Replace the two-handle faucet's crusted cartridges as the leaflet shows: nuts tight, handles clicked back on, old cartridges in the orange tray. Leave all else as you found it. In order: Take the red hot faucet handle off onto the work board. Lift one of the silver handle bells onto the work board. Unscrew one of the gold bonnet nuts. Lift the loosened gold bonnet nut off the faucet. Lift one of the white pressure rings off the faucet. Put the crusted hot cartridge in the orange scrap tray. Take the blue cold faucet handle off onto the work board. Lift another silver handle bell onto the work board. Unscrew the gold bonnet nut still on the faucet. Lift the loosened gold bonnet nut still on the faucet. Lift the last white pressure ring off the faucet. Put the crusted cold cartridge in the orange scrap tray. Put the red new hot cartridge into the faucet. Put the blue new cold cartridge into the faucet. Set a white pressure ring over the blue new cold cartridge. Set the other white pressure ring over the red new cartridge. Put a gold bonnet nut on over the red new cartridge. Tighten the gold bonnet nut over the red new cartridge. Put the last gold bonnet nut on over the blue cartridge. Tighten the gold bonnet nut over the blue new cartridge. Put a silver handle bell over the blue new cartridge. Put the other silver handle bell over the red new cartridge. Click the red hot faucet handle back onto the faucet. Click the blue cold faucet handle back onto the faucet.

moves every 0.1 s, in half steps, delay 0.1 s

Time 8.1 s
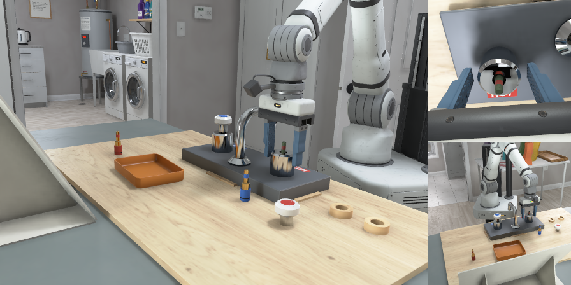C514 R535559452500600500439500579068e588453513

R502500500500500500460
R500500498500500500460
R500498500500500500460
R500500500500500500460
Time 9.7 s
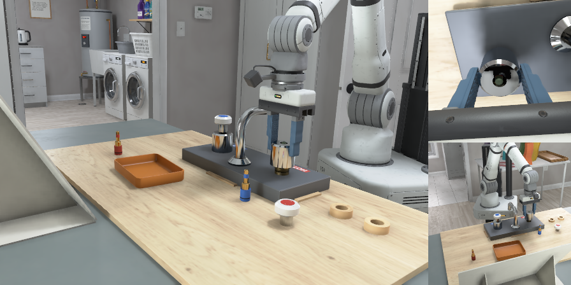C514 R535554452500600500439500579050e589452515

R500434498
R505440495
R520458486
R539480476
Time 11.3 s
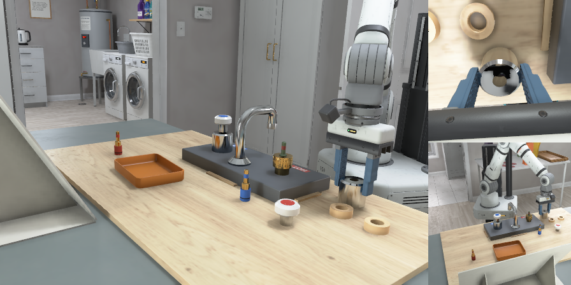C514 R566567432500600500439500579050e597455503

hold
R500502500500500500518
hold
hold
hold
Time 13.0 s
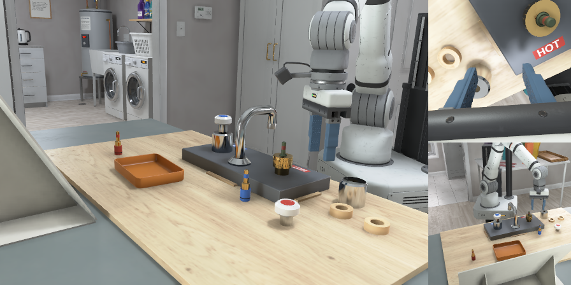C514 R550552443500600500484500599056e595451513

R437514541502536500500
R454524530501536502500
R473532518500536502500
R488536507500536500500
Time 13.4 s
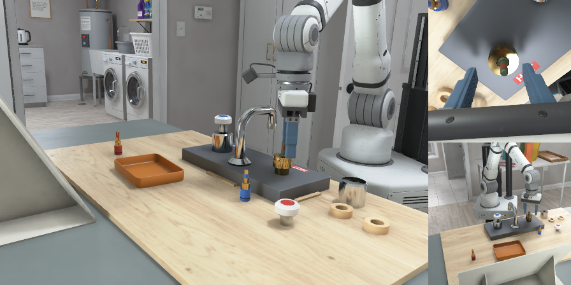C514 R538554450500600500508500600056e589452515

R495528503500528500500
R500512500500514502500
hold
hold
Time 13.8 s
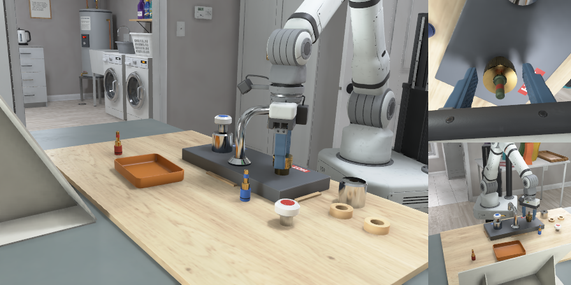C514 R535560452500600500530500595056e587453513

R500500500500500500460
R500500500500500500460
R500500500500500500460
R500500500500500500460
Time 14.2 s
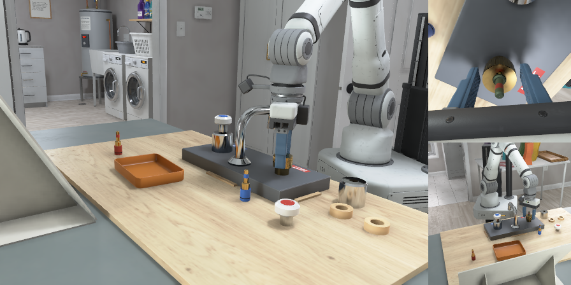C514 R535560452500600500530500595046e587453513

R500500500500500500461
hold
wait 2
R500500500500454500500
R500500500500408500500
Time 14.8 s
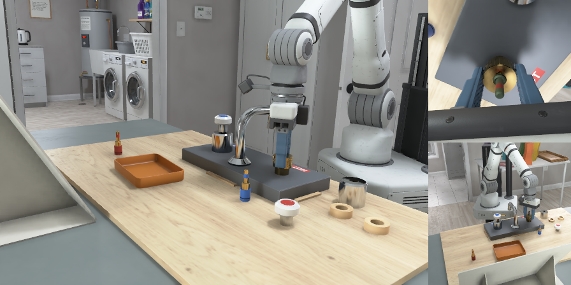C514 R535560452500600500530500595039e587453513

R500500500500390500500
R500500500500390500500
R500500500500390500500
R500500500498390500500
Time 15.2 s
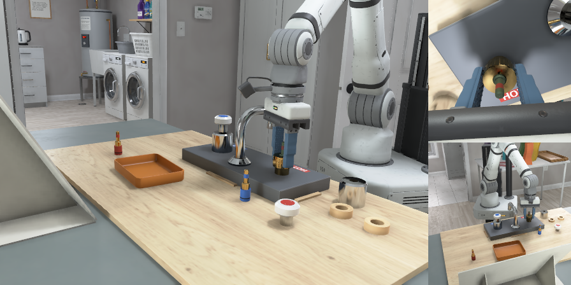C514 R535560452500600500459500591039e587453513

R500500500499390498500
R500500500499390498500
R500500500499390498500
R500500502499390498500
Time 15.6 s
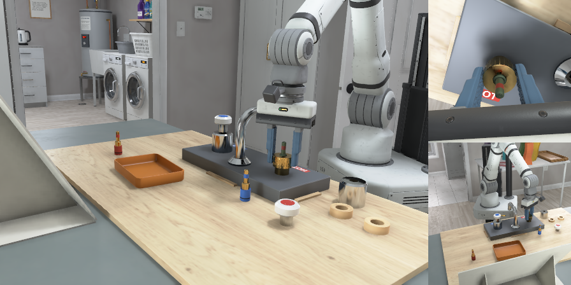C514 R535560452499600500405499532039e587453513

R500500502499390498500
R500500502499390498500
R498500501499390498500
R498500501500390498500
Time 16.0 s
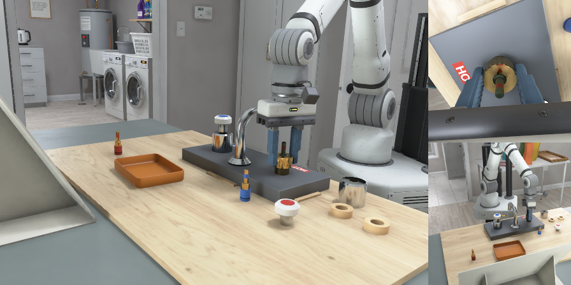C514 R536560452499600500412499453039e588453513

R498500501500390498500
R498500501500390498500
R498500501500390498500
R498500501500390498500
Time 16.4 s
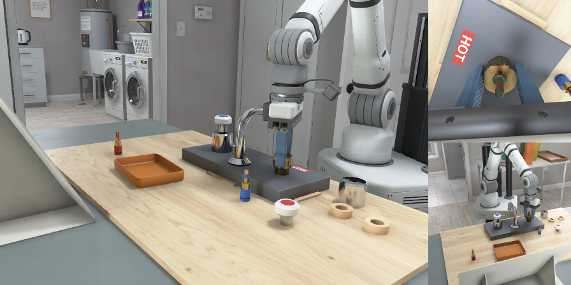C514 R536560452500600500474500404039e587453513

R498500500500390498500
R498500500500398500510
R498500500500436500500
R498500500500476500500
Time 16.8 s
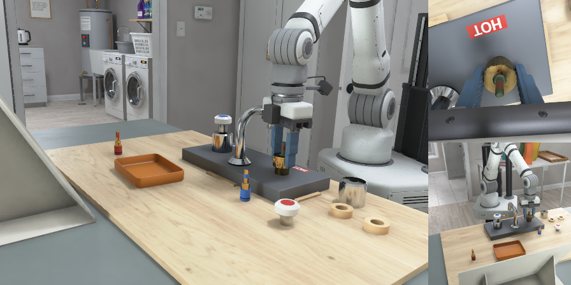C514 R536560452500600500550500414042e587453513

hold
R500498500500508500500
R502500500500546500500
R502500500500588500500
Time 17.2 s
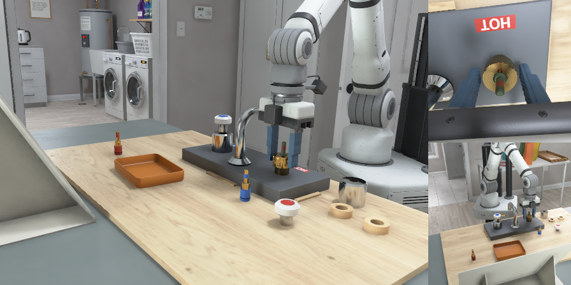C514 R535560452500600500559500419049e587453513

R500500500500608500500
R500498500502612500500
R500500500502612500500
R500500500500612500500
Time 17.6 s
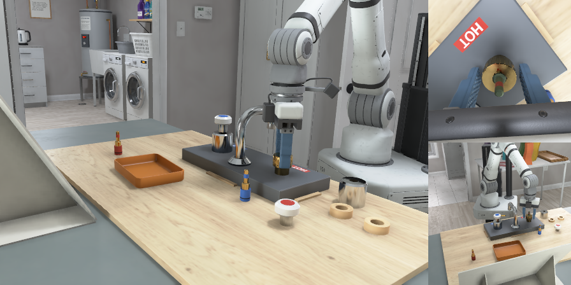C514 R535560452500600500489500401049e587453513

R500500500500612500500
R500498500500612500500
R500500500502612500500
R500500502502614500500
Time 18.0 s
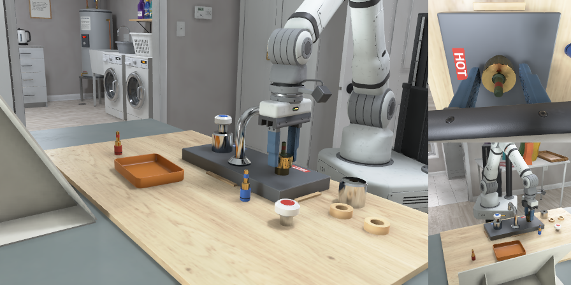C514 R535560452500600500419500441049e587453513

R500500500500612500500
R500500500500612500500
R500500500500612500500
R500500500502612500500
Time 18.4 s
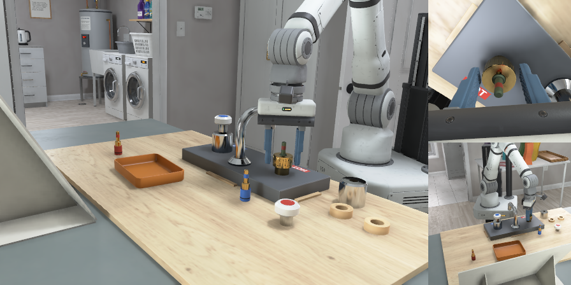C514 R535560452500600500402500520049e587453513

R502498500502612500500
R500498500500612500500
R500500500500612500500
R500500500500612500500
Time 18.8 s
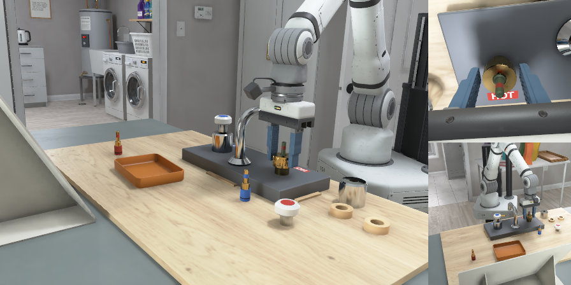C514 R535560452500600500449500586049e587453513

R500500500500612500500
R500500500500612500500
R500500500502612500500
R500500500502612500500
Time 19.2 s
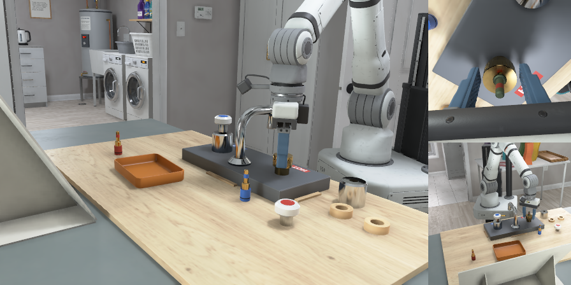C514 R535560452500600500529500596049e587453513

R502500500500612500500
R502500500500612500500
R500498500502612500500
R500500500502612500500
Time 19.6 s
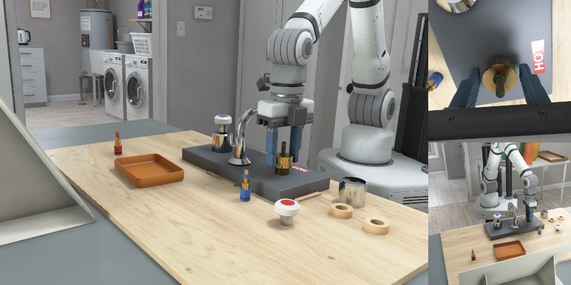C514 R535560452500600500590500543049e587453513

R500500500500614500500
R500500500500606500500
R500498500502566500500
hold
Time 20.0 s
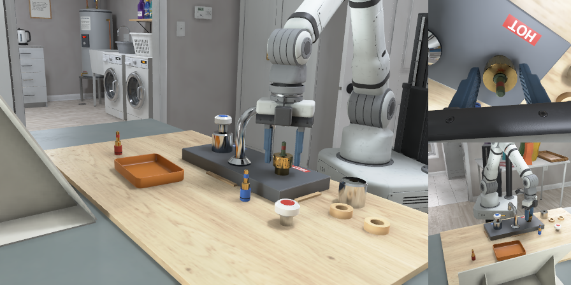C514 R535560452500600500593500463049e587453513

R500500500
R500500500500500502460
R500500500500500500460
R500500500500500500460
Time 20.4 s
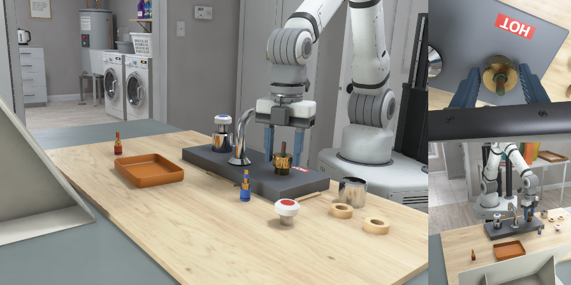C514 R535560452500600501589500453049e587453513

R500500502500500500460
R500500502500500500461
hold
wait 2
R500500502498454500500
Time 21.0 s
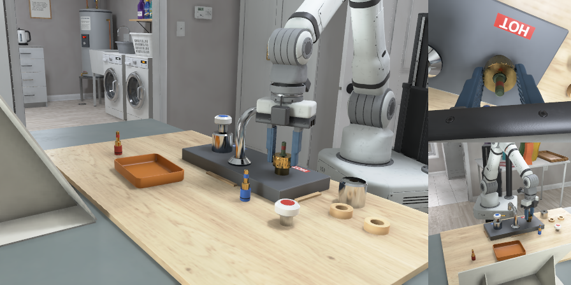C514 R535560452500600501588500453039e587453513

R500500502498408500500
R500500502498388500500
R500500502498386500500
R498500501498386500500
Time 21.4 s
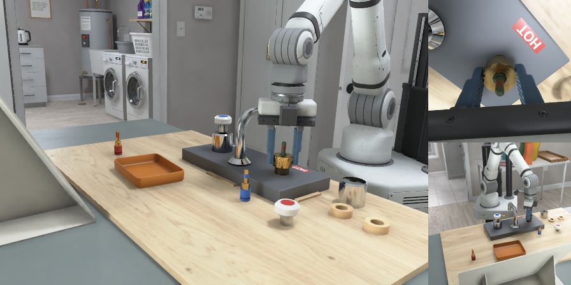C514 R536560452500600500600500494039e587453513

R498500501500386498500
R498500501500386498500
R498500501500386498500
R498500501500386498500
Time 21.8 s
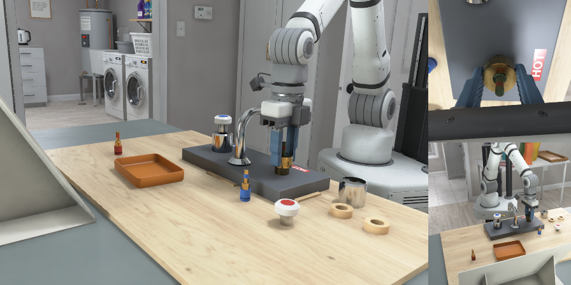C514 R536560452499600500564500577039e588453513

R498500501500386498500
R498500500498386500500
R498500500498386500500
R498500500498386500500
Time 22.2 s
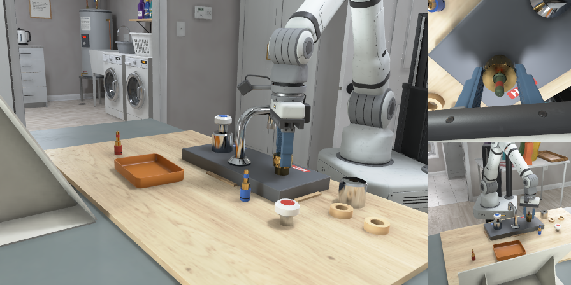C514 R536560452500600500496500600039e588453513

R498500500498386500500
R498500500498386500500
R498500500499386498500
R498500500499386498500
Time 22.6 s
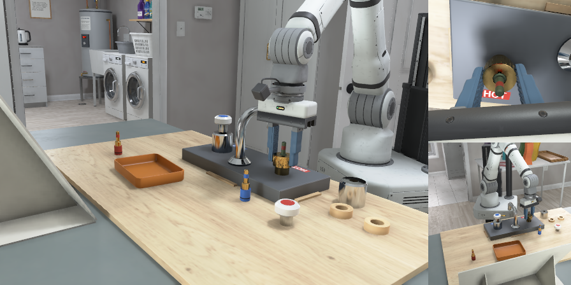C514 R536560452499600500417499556039e588453513

R498500500499386498500
R499500498499386498500
R499500498499386498500
R499500498499386498500
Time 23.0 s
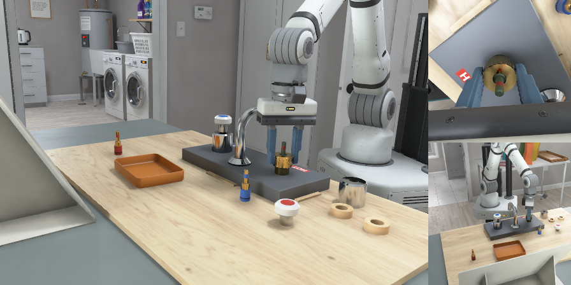C514 R535560452499600501403499476039e588453513

R500500498499388498500
R500500500499388498500
R500500500499386498500
R500500500500386498500
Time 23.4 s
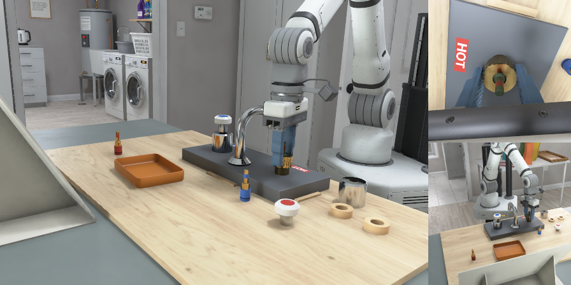C514 R535560452499600500452500412039e588453513

R500500500500388498500
R500500500500388498500
R500500500500394498510
R500500500500434500500
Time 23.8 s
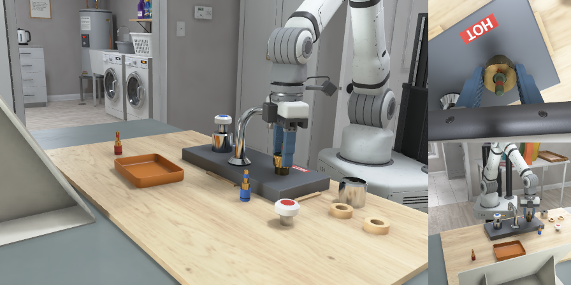C514 R535560452500600500533500406039e587453513

R500500500500476500500
hold
R500500500500508500500
R500500500500546500500
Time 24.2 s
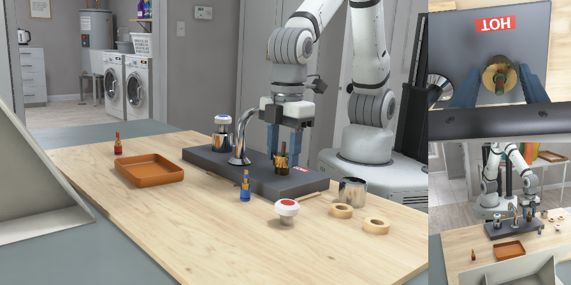C514 R535560452500600500559501420049e587453513

R500500500500588500500
R500498500500608500500
R500498500500612500500
R500500500502612500500
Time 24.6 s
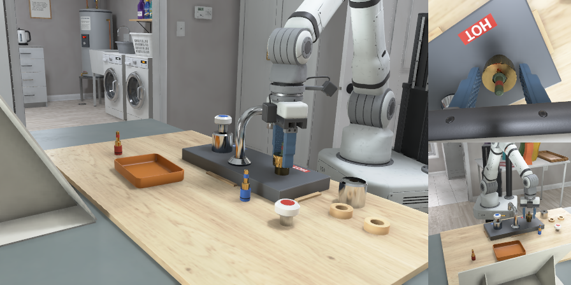C514 R535560452500600500510500400049e587453513

R500500500502612500500
R500500500500612500500
R501500502500612500500
R500500502502612500500
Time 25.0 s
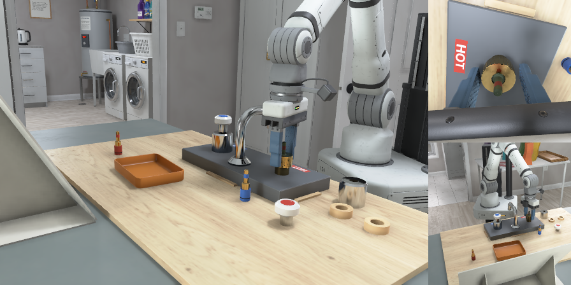C514 R535560452500600500433500426049e587453513

R500500500502612500500
R500500498500612500500
R500500500500612500500
R500498500502614500500
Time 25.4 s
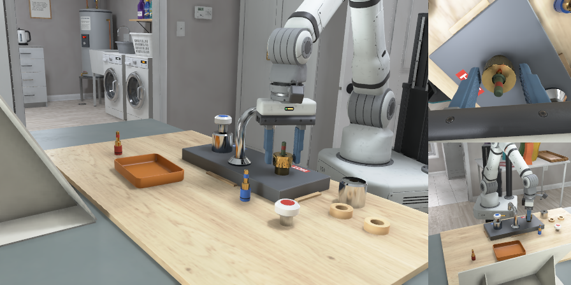C514 R535560452500600500400500499049e587453513

R500498500502614500500
R500500500500612500500
R500500500500612500500
R500500500500612500500
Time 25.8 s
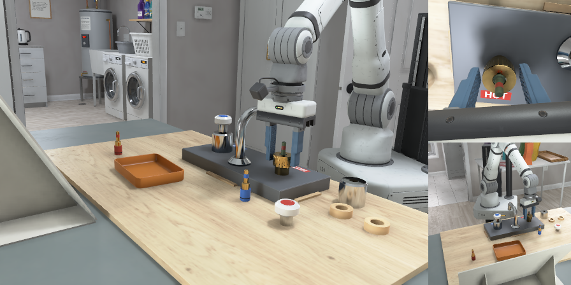C514 R535560452500600500433500574049e587453513

R502500500502612500500
R502500500502612500500
R500500500500612500500
R500500500500612500500
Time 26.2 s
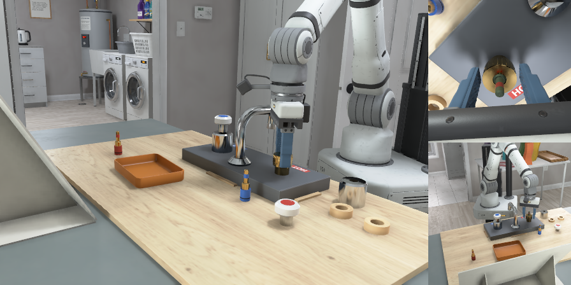C514 R535560452500600500509500600049e587453513

R500498500500612500500
R500498500502612500500
R500500500502612500500
R500500500500612500500
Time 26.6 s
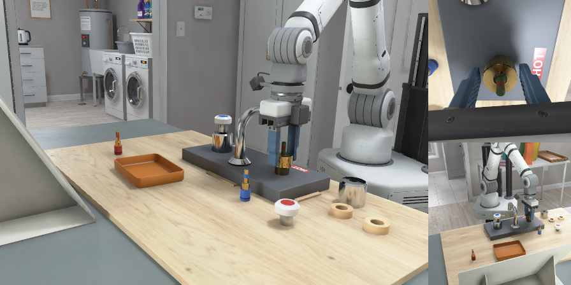C514 R535560452500600500580500560049e587453513

R500500500500612502500
R500500502502612500500
R500500500502604500500
R500500500500566500500
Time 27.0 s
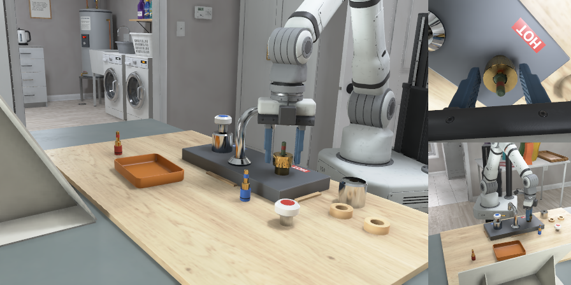C514 R535560452500600500598500481049e587453513

R502498500500524500500
R500500500500504500500
R500500500500500500460
R500500500500500500460
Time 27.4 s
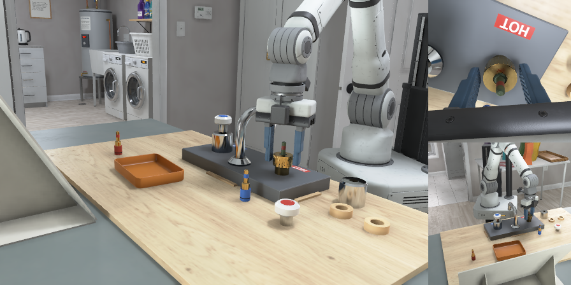C514 R535560452500600500588500453049e587453513

R500498500500500500460
R500500500500498500460
R498500500500498500490
R498500500500500500490
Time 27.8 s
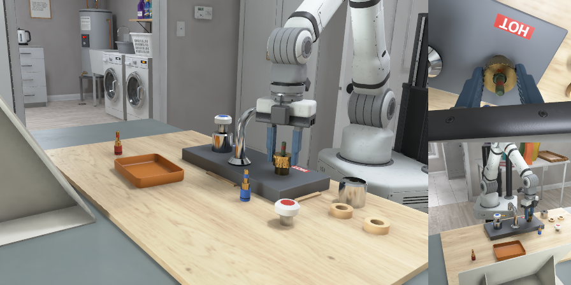C514 R536560452500600500589500454039e587453513

R498500500500500500490
hold
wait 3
R498500500500454500500
R498500500500408500500
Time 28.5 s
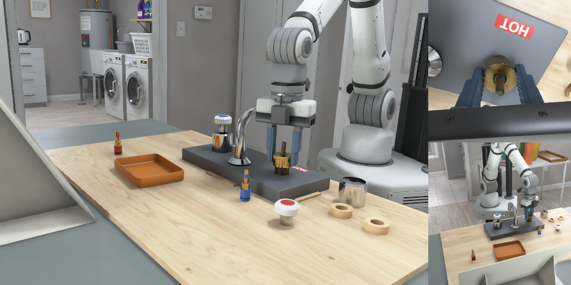C514 R536560452500600500590500457038e587453513

R498500500498388500500
R498500500498386500500
R498500500498386500500
R498500500498386500500
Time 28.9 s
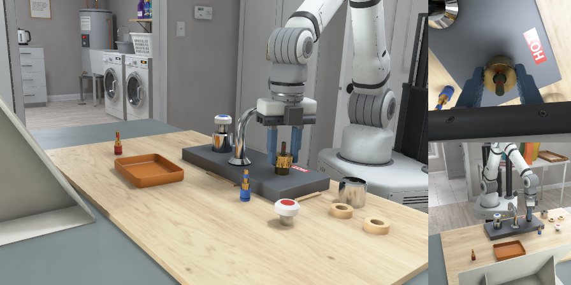C514 R536560452500600501593500536038e587453513

R498500500498386500500
R498500500498386500500
R498500500498388500500
R498500500499388498500
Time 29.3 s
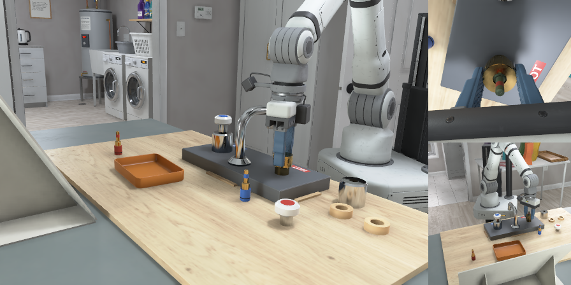C514 R536560452499600500537500593038e588453513

R498500500499386498500
R498500500498386500500
R498500500498386500500
R498500500498386500500
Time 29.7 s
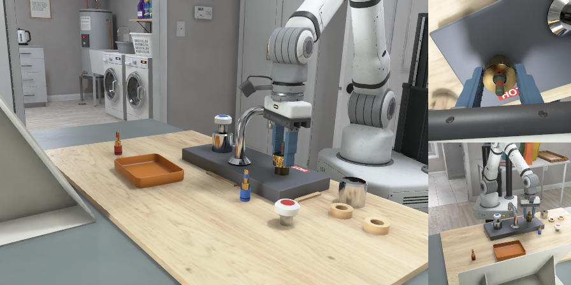C514 R536560452500600501466499594038e588453513

R498500500497386497500
R498500500497386497500
R498500500499386498500
R498500500499386498500
